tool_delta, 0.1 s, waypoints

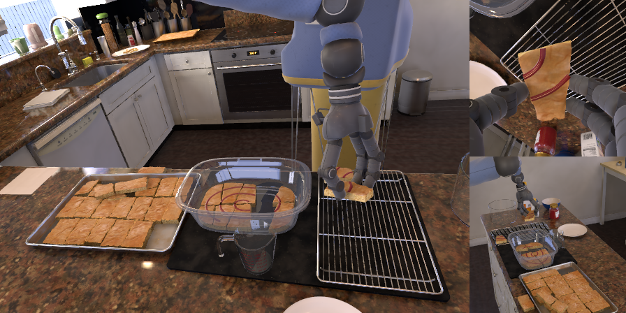R 182 443 500, 3 95 -30, 85 14 51, 45, tips 0 -35 176, 15 33 178, -15 33 178. Base. Camera 615, -9 55 83, 99 15 0

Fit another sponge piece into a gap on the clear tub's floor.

R582441485505502549497t500502499i500499499m500498500 B500500499
